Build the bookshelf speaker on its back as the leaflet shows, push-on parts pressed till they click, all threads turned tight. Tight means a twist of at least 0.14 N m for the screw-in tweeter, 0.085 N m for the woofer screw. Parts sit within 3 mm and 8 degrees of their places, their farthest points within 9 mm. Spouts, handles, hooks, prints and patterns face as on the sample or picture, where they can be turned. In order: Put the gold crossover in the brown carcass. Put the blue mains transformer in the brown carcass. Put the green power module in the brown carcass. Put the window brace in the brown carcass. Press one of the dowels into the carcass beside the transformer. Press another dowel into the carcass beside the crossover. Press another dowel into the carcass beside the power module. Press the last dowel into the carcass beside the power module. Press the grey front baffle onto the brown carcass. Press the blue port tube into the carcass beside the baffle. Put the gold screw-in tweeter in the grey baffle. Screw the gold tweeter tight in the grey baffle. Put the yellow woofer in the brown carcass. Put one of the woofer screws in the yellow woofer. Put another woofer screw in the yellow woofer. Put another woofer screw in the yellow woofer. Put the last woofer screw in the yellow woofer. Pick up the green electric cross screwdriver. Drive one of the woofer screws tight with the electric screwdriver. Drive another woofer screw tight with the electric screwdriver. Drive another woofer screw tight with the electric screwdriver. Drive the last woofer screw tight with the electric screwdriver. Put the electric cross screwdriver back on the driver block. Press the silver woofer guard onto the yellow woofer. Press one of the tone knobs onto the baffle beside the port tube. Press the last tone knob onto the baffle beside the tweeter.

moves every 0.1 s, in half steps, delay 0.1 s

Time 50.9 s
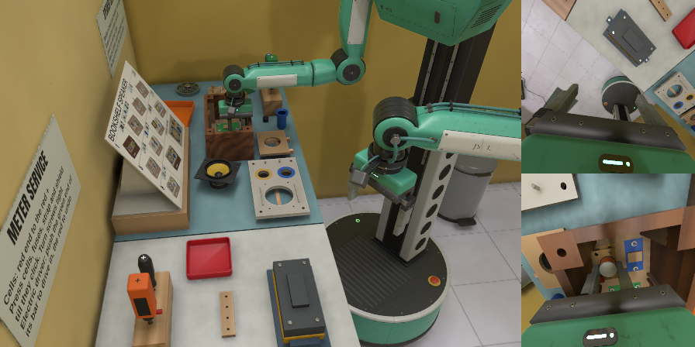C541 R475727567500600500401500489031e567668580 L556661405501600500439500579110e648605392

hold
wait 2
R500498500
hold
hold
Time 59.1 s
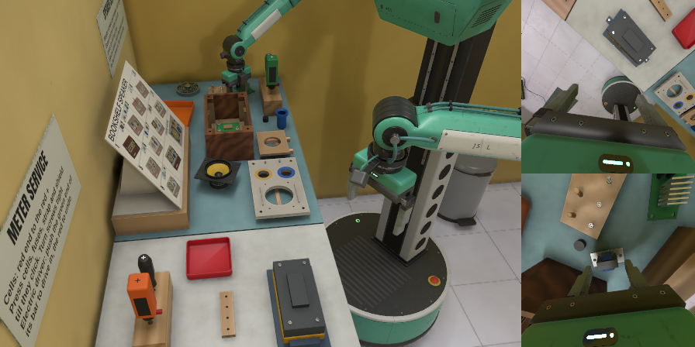C541 R472729629500600500571500570062e542623664 L555661405501600500439500579110e647605393

R500528500500500500460
R500514500500500500460
R502502500500500500460
R504500499500500500490
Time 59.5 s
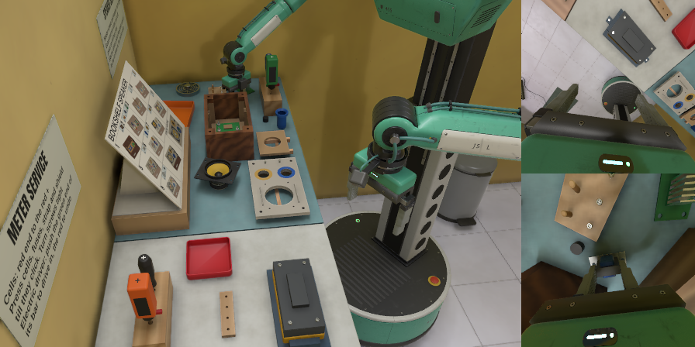C541 R472734629500600500571500571041e542626662 L555661405501600500439500579110e647605392

R504496501500500500490
R504480501500500500490e506494507
R502456500
R500424500
R502398500500504500500
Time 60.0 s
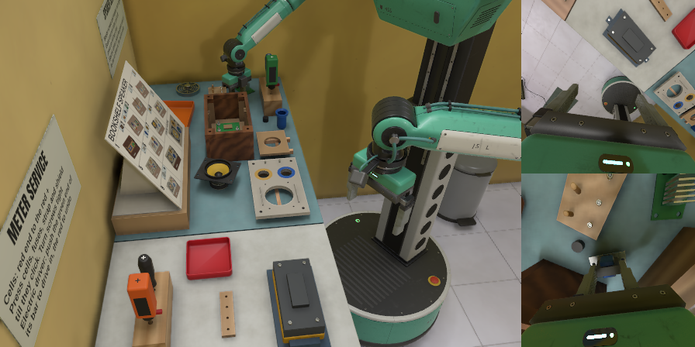C541 R472730629500600500571500570041e543624664 L555661405501600500439500579110e647605392

R501394496500518500500e507450531
R499406488500536500500
R495420468500554500500
R490434447500566500500
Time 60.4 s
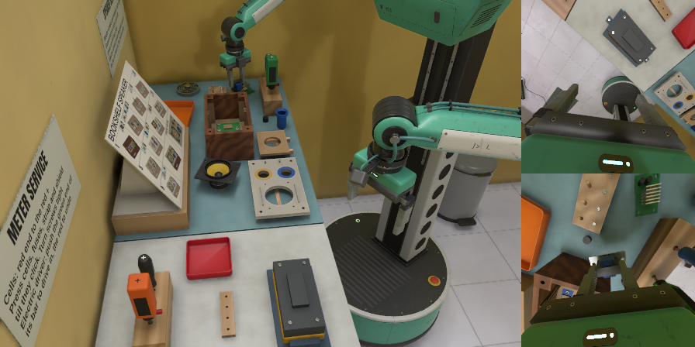C541 R472708627499600500580500560041e545614671 L555661405501600500439500579110e647605393

R485450425500574500500
R482466412500578500500
R481480406500580500500
R483490403500580500500e478582429
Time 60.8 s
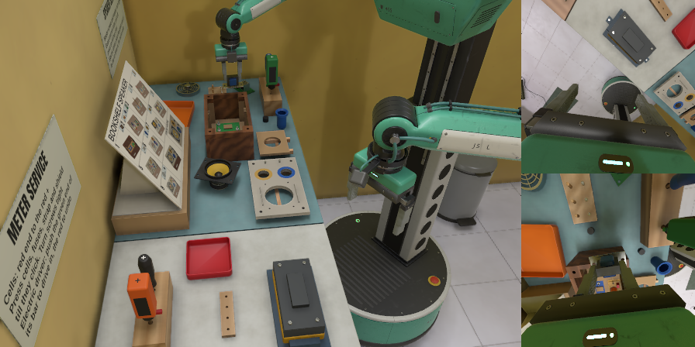C541 R469698612499600500600501509041e543621665 L555661405501600500439500579110e647605392

R483492403498578500500e480586418
R483494403498578500500
R483498405500580500500
R481504406500580500500
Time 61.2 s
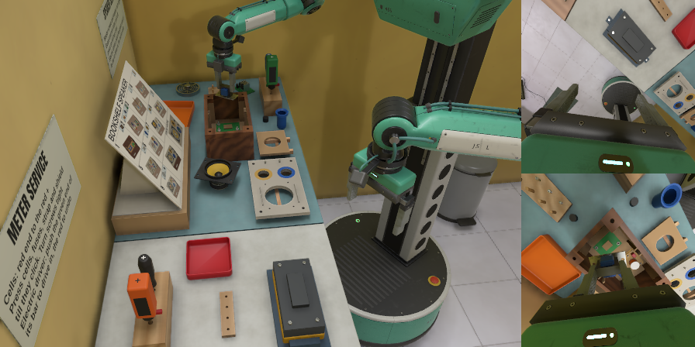C541 R464697591500600500587500450041e538639649 L555661405501600500439500579110e647605393

R482516412500578500500
R486532419500574502500
R491550441498570502500
R496564464498564500500
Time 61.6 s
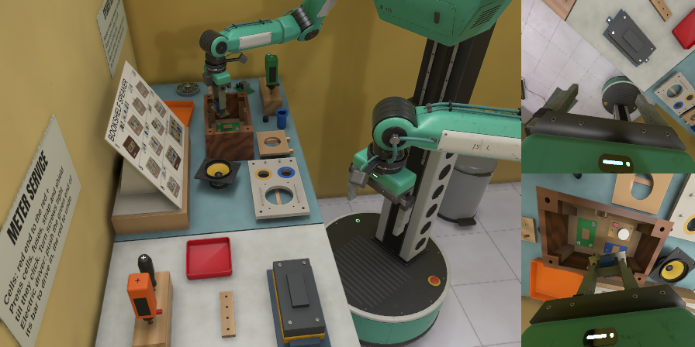C541 R460701571500600501543501410041e536653626 L555661405501600500439500579110e648605392

R499580486500542500500
R502588498500518502500
R503572503
R501546506
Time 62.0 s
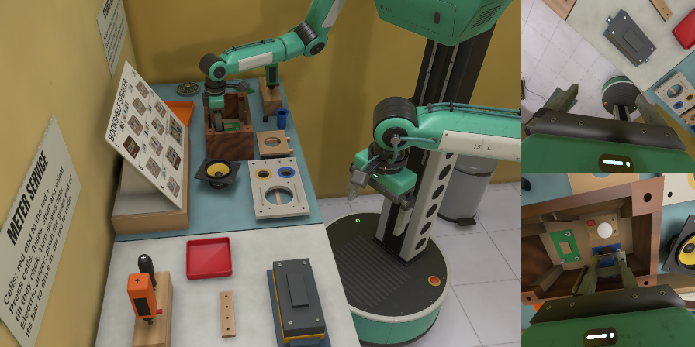C541 R459718566500600500512500401041e540659614 L556661405501600500439500579110e648605392

R501520504
R503504503
hold
hold
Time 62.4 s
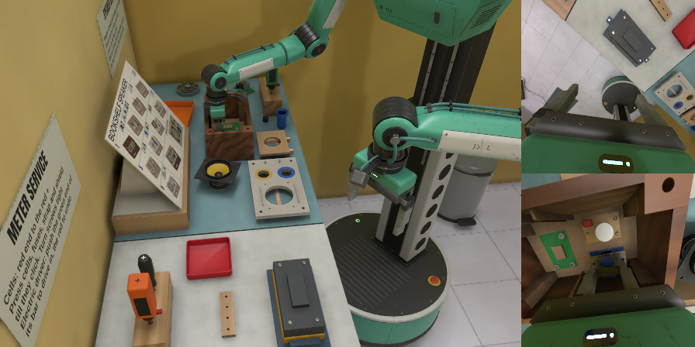C541 R459725566499600500512500401041e540660613 L555661405501600500439500579110e648605392

hold
hold
R500504502
R500510502
R502514502500500502500
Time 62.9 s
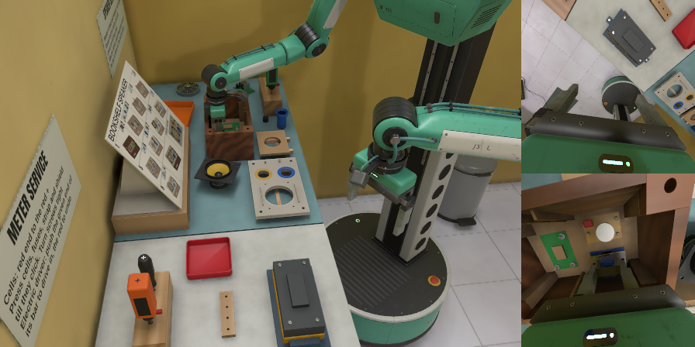C541 R459726567499600500512500401041e540660613 L555661405501600500439500579110e648605392

R502516502
R504516501
R504516501
R505522503
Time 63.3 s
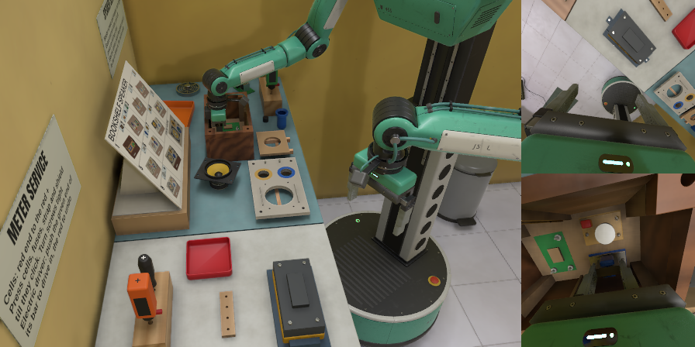C541 R460729567498600501512501401041e541660612 L555661405501600500439500579110e648605392

R505526503
R505528503
hold
hold
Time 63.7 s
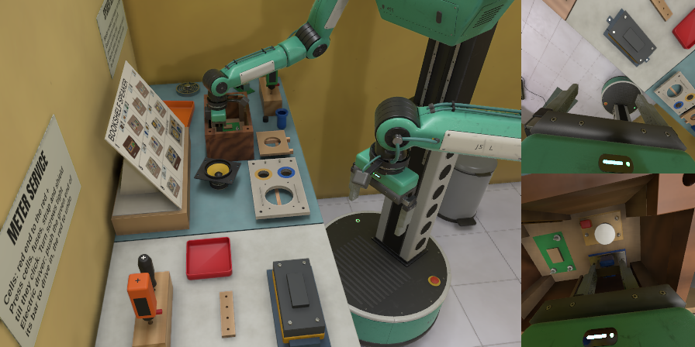C541 R460730567498600500512501401041e540660612 L556661405501600500439500579110e647605393

R502510502
R502496502
R502494502
hold
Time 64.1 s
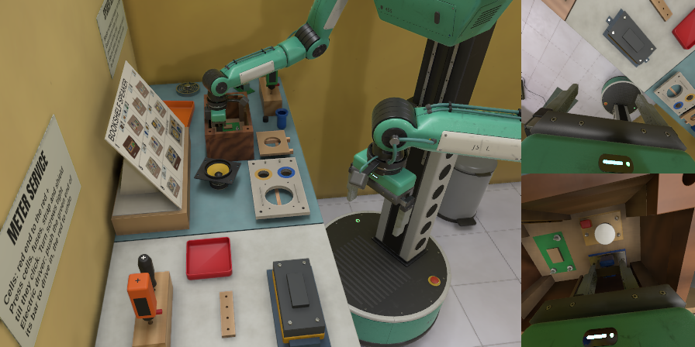C541 R459730567498600500512501401041e541660612 L555662405501600500439500579110e647605393

hold
hold
R502496502
hold
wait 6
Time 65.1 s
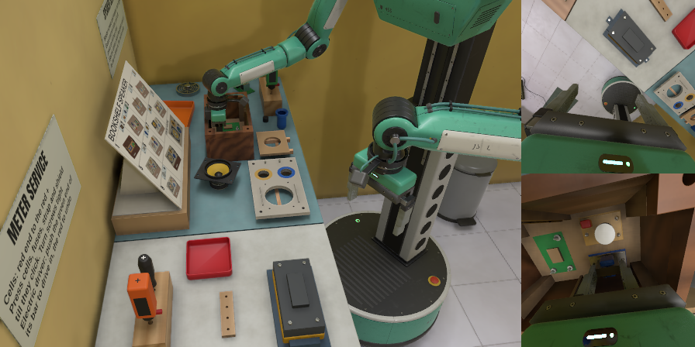C541 R459730567498600500512500401041e541660612 L555661405501600500439500579110e648605392

R502496502500500500510
R502498502500500500509
hold
R500488500
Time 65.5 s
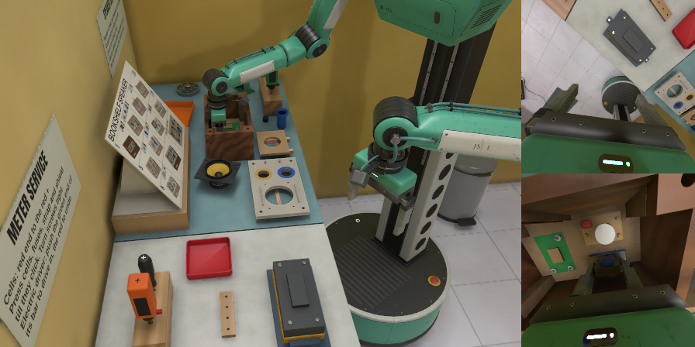C541 R460729567498600500512500401050e541660612 L556661405501600500439500579110e648605392

R500466500
R501440504
R501420506500496500500
R504416520500492500500
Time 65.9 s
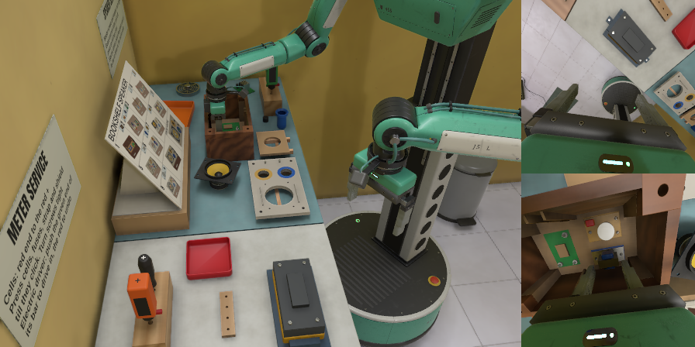C541 R459720567498600500512501401050e541660614 L555661405501600500439500579110e648605392

R509426541500490500500
R515446566500490498500
R518462592500488498500
R520478608500486500500
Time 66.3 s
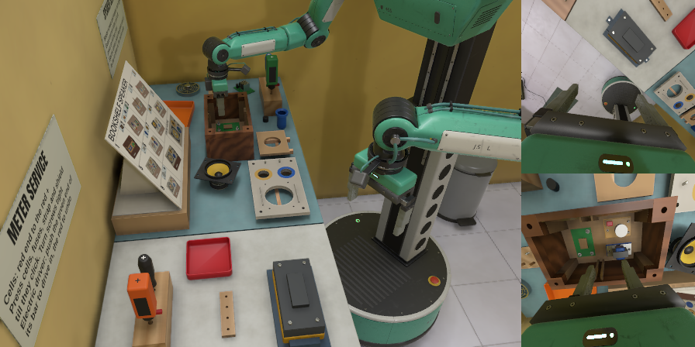C541 R461705578498600500520501402050e541656624 L555661405501600500439500579110e648605392

R521490612500484500500
R523498614500484498500
R523500614500486500500
R521500614500486500500
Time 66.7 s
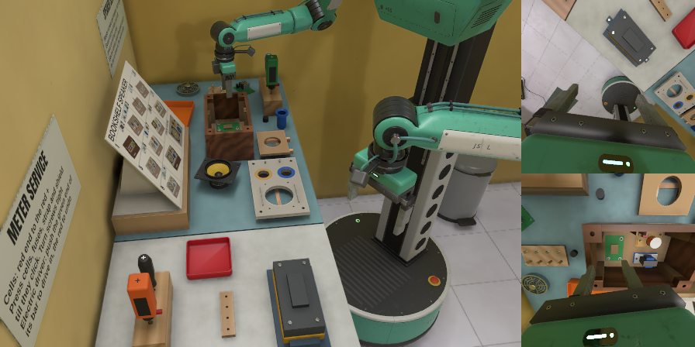C541 R466703603499600500531500405050e549648642 L556661405501600500439500579110e648605392

R523500614500486500500
R523500614502486500500
R523500614502484500500
R521500614500484500500e533466536
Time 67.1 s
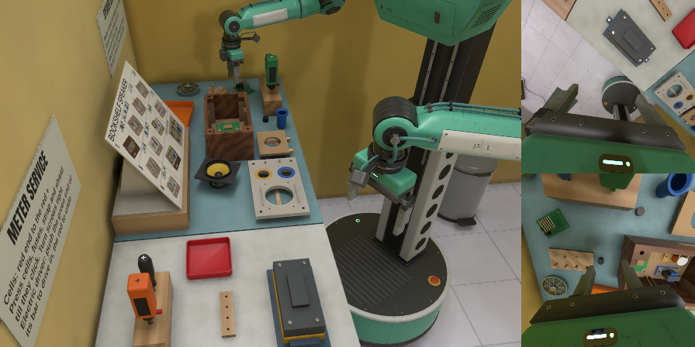C541 R470704628499600500542500409050e558639655 L555661405501600500439500579110e647605392

R523500614500486500500
R523506612502486500500
R522516610502486500500
R521532596502486500500
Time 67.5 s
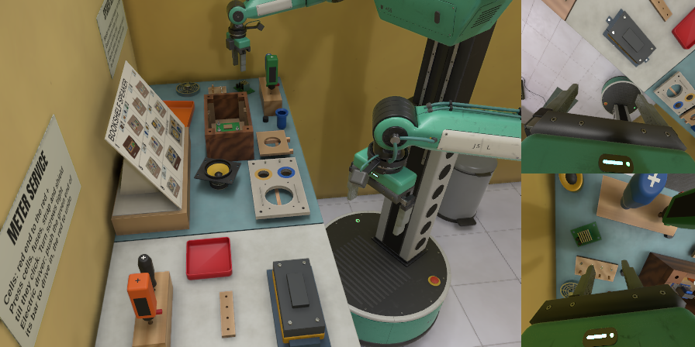C541 R474705653500600500552500415050e565631663 L555661405501600500439500579110e647605392

R517546578502488500500
R511562551500490500500
R506576525500492502500
R504570509502494502500
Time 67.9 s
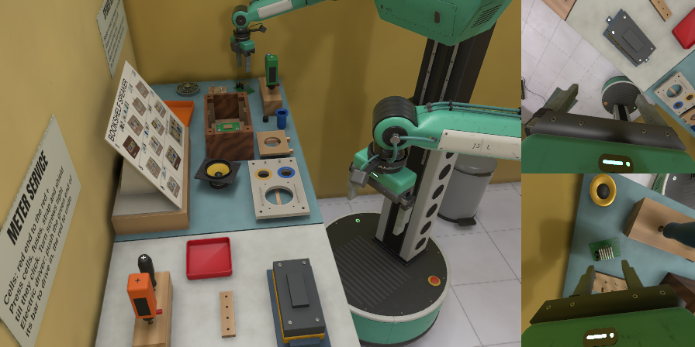C541 R477717668500600500560500420050e565629664 L555661405501600500439500579110e647605392

R502550502
R502528500500500500500
R504510499
hold
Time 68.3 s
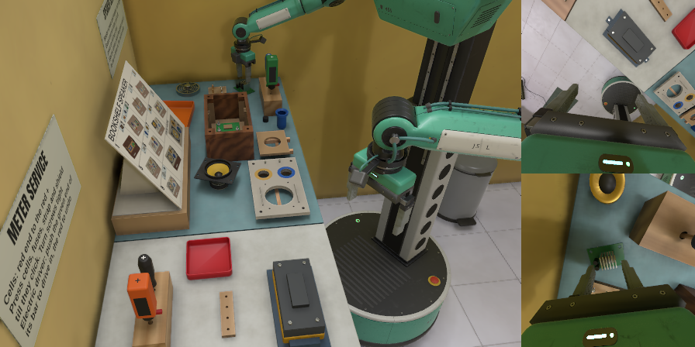C541 R477727668500600500561500421050e562634660 L555661405501600500439500579110e647605392

hold
R502500500
R500514500
R500526500
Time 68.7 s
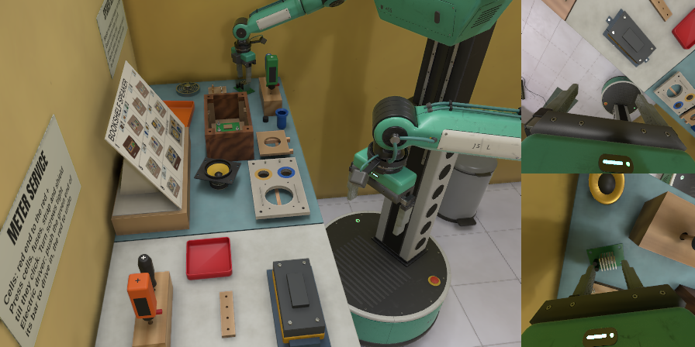C541 R477728668500600500561500421050e562634660 L555661405501600500439500579110e647605392

R502530500
R504528499500500500460
R502514500500500502460
R502502502500500502460
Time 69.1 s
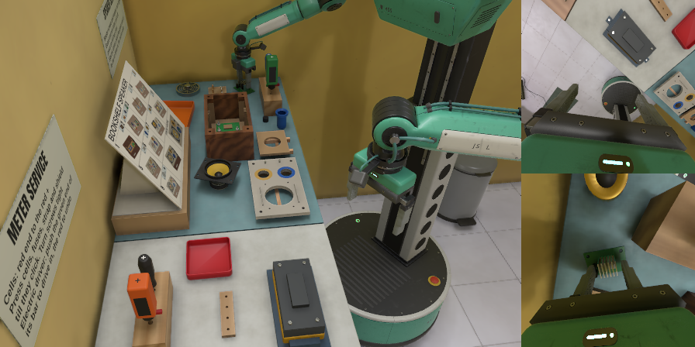C541 R477734668500600500561500421038e560637657 L555661405501600500439500579110e647605392

R502498502500500500469
R502496500
R502478498500508500500
R501456494500522500500
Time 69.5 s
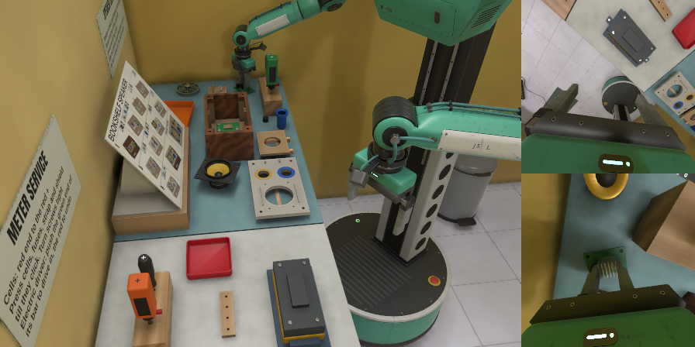C541 R477734668500600500560500420031e559637657 L555661405501600500439500579110e647605392

R497430476500542500500
R492414453500560500500
R488416429500570500500
R484428409500574500500e510538463
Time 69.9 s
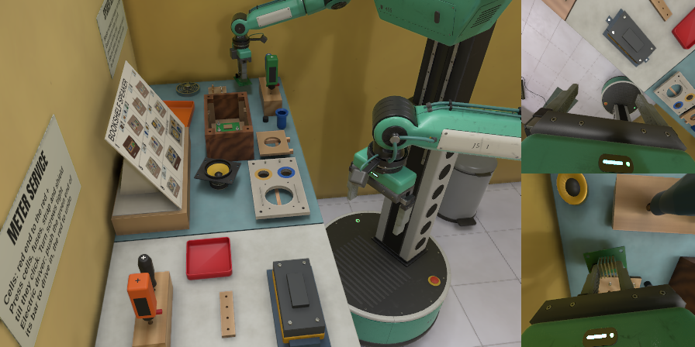C541 R475718661499600501528501404031e564636659 L555661405501600500439500579110e647605392

R481440396500576500500
R480450390500576500500
R480454390500576500500
R480454390498576500500
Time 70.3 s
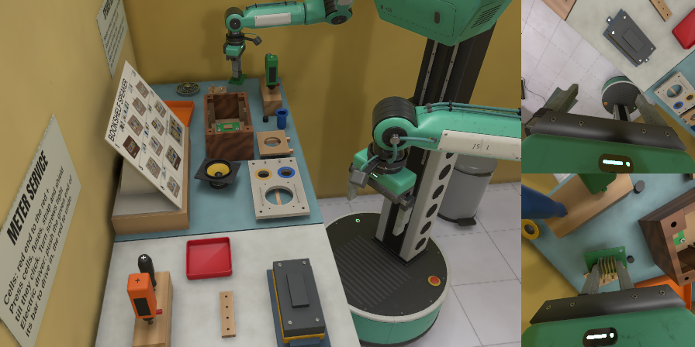C541 R471706638499600501471501404031e565645648 L555661405501600500439500579110e647605393

R480456390498576500500
R480458390500576500500
R480464390500574500500
R480474394498572500500
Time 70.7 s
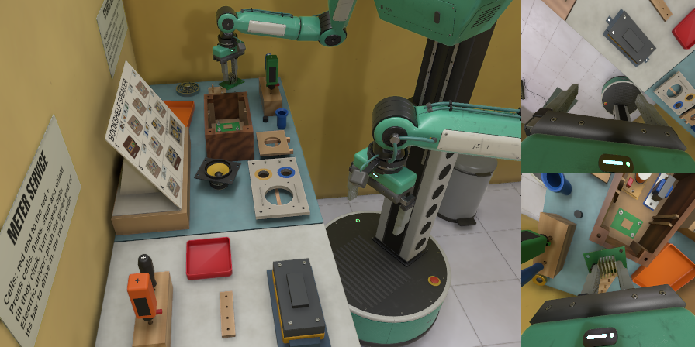C541 R467697613499600501423500436031e559657629 L555661405501600500439500579110e647605392

R484498411498562500500
R489526433500552500500
R495560460500542500500
R498586482500534500500
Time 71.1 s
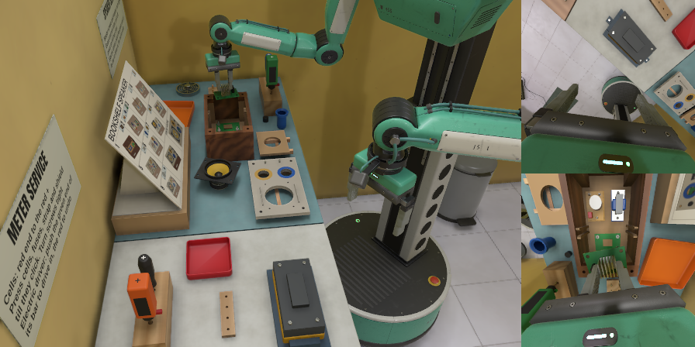C541 R464699595500600501403500477031e554664608 L555661405501600500439500579110e647605392

R499600496500520500500
R500602500500506502500
R500580502
R503550503
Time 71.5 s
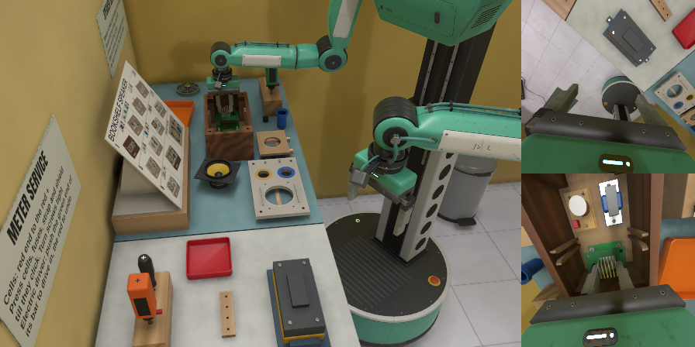C541 R463721594500600501401500489031e556666600 L556661405501600500439500579110e648605392

R502522502
hold
hold
R503504503
R503512503
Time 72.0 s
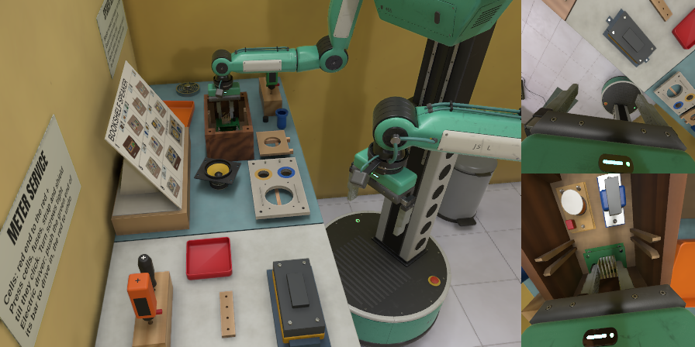C541 R463726594499600501401500489031e557667599 L556661405501600500439500579110e648605392

R501516504e497498505
R500516502e495498505
R502518502
R504520501
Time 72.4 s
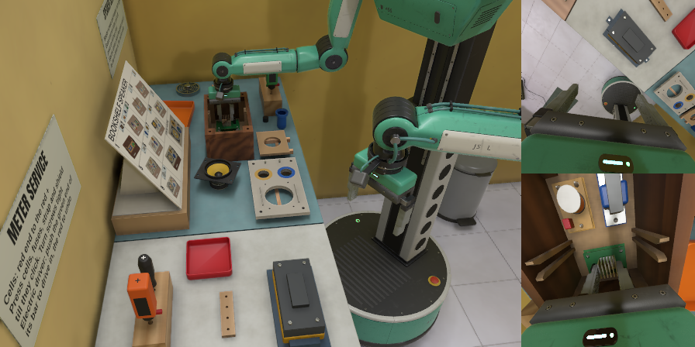C541 R463729594500600501401500489031e557666600 L555661405501600500439500579110e648605392

R504522501
R504528501
R504530501
hold
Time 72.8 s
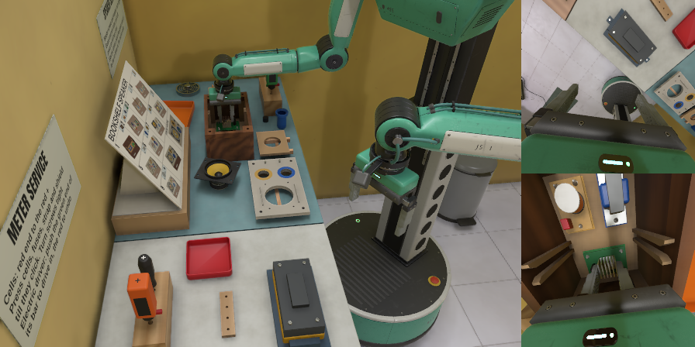C541 R463730594499600501401499489031e556666600 L556661405501600500439500579110e647605393

hold
R502510502
R500496502500500500500
R500492502
hold
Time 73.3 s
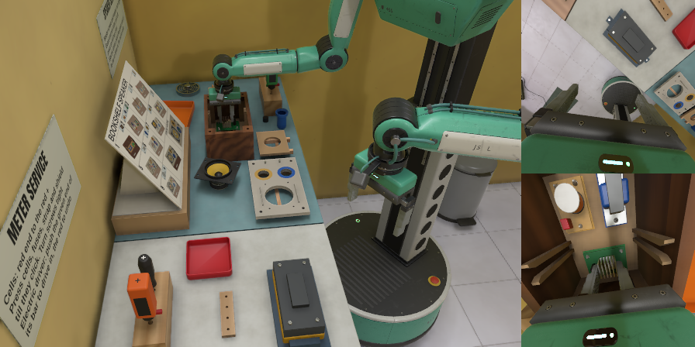C541 R463730594499600501401499489031e557667600 L555662405501600500439500579110e647605393

hold
hold
R502498502
hold
hold
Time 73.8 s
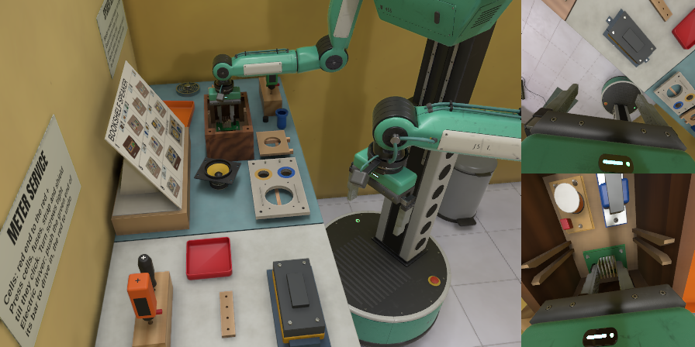C541 R463730594499600501401499489031e557666600 L556661405501600500439500579110e648605392

hold
R502498502500500500513
hold
hold
hold
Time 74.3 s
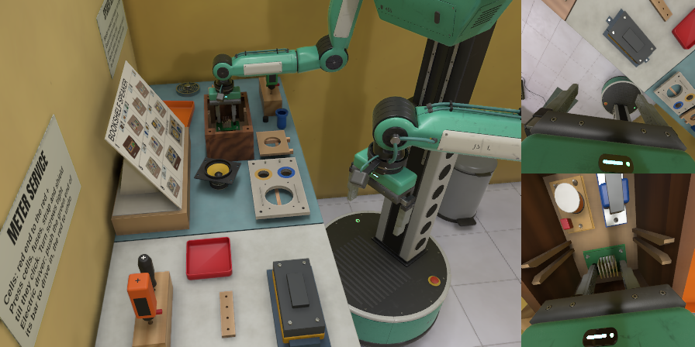C541 R463730594499600501401499489044e557666600 L555661405501600500439500579110e648605392

R502498500
R500482500
R498458500
R500428502
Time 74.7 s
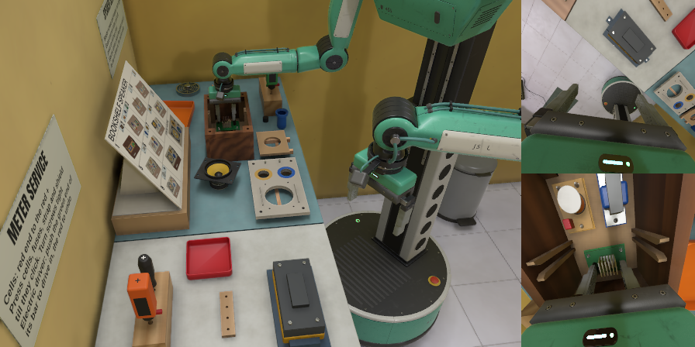C541 R463727594499600501401499489044e557666600 L555661405501600500439500579110e648605392

R500404502
R500404502
R502418502502498500500
R505442503511488502500
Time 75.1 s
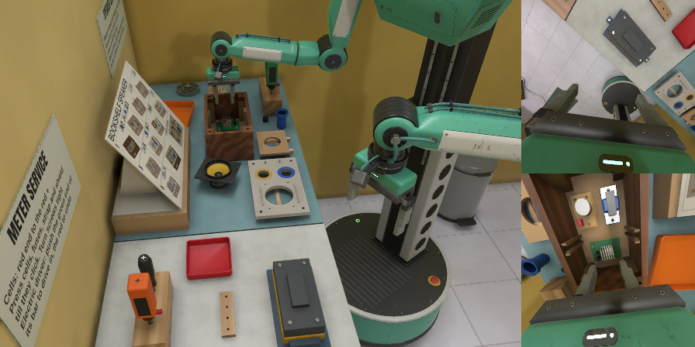C541 R463708594499600501401499488044e556666601 L556661405501600500439500579110e648605392

R505466505519476504500e499494533
R517480504528468504500e510492545
R531482503534460505500
R545488498536456506500
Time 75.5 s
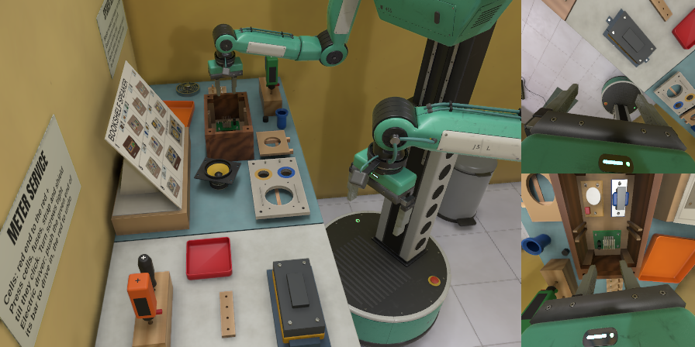C541 R466701595494598518405500469044e557665607 L555661405501600500439500579110e648605392

R552494497538456506500
R562500492538458506500
R565504488536458506500
R568512485538456504500
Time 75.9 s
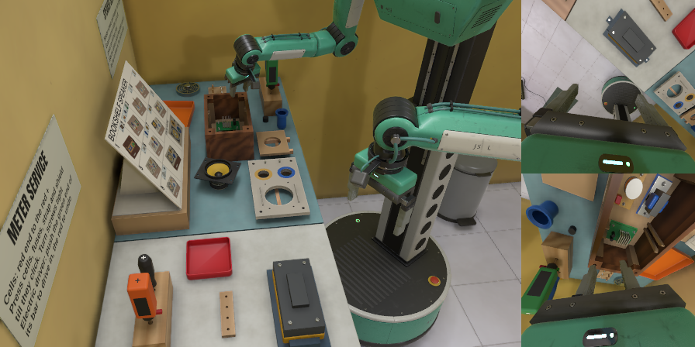C541 R478700593479589541420509440044e566662619 L556661405501600500439500579110e648605392

R568516483538456504500e525478548
R566518481538458504500e516480544
R565520479538458504500
R561524478537456502500
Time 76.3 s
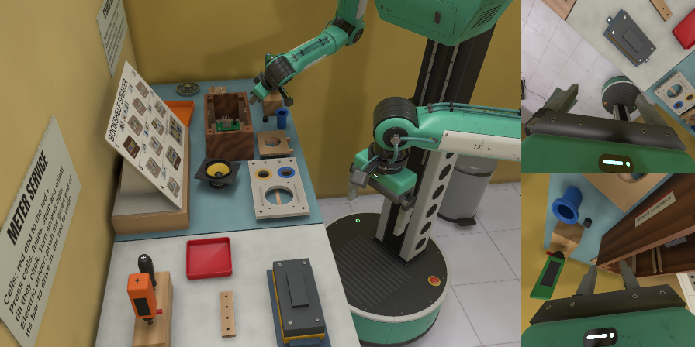C541 R493703589460573555443527422044e573657630 L556661405501600500439500579110e647605392

R558526477537456502500
R552526476538458504500
R548526475538458504500
R544526476537456502500e484498503
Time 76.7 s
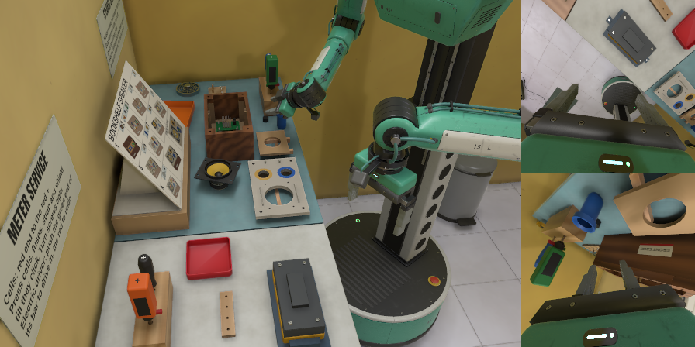C541 R505709583439555557469550419044e574655634 L556661405501600500439500579110e647605392

R540528477537456502500e482500502
R534528478537456502500e483502498
R530528479537458502500e485502497
R526528480537458502500e483502498
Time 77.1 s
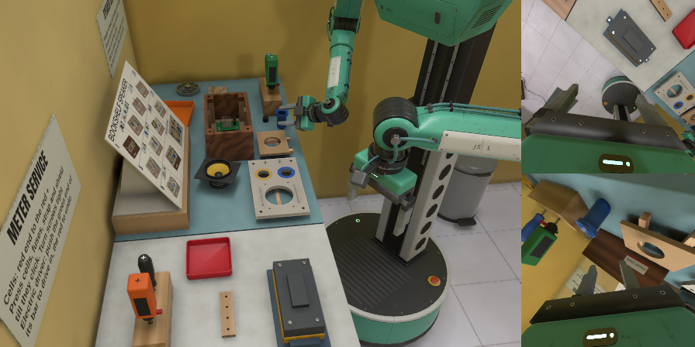C541 R513715577420538547494572431044e571655635 L556661405501600500439500579110e647605392

R524530480537456500500
R520530481537456500500
R518530482537456502500
R513530485537456502500
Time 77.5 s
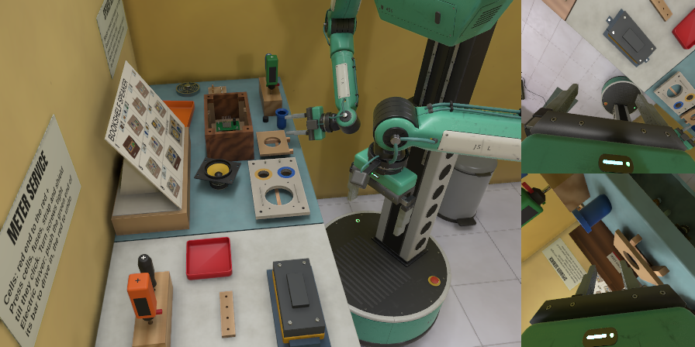C541 R518722573407525526512589457044e567655634 L556661405501600500439500579110e647605392

R511528485535454500500
R510528488535456500500
R506528490533460501500
R503522493525468501500
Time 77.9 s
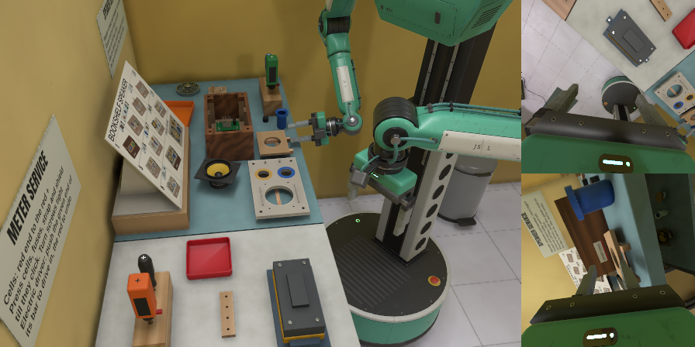C541 R521728569402520500520597489044e562654635 L556661405501600500439500579110e647605392

R501514496516478500500
R502506500508488500500
hold
hold
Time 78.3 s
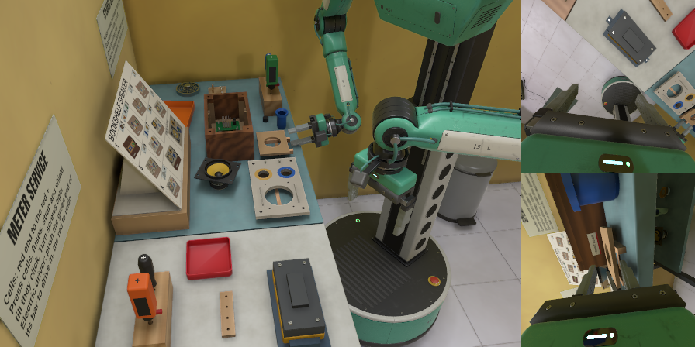C541 R521731568403520488520598503044e559653637 L555661405501600500439500579110e647605392

R492500500
R484502500
R477502499
R475502499
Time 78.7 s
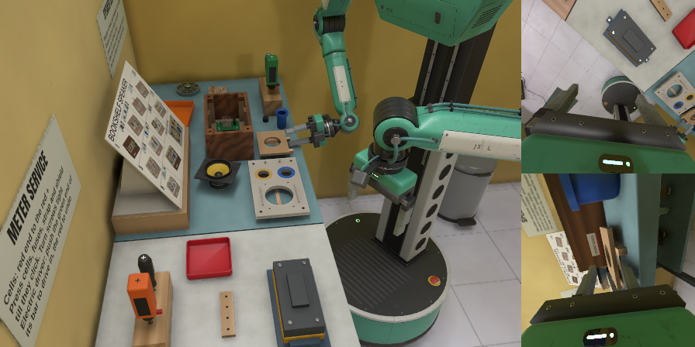C541 R519732568403520488520598503044e558653636 L556661405501600500439500579110e647605392

R477502499
R484500500500500500460
R492500502500500500460
R498500502500500500460
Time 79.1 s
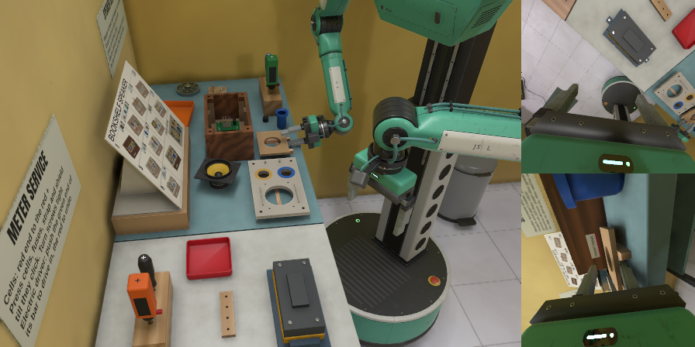C541 R514732567403520488520598503031e556653636 L555661405501600500439500579110e647605392

R500498502500500500479
hold
hold
R500496502
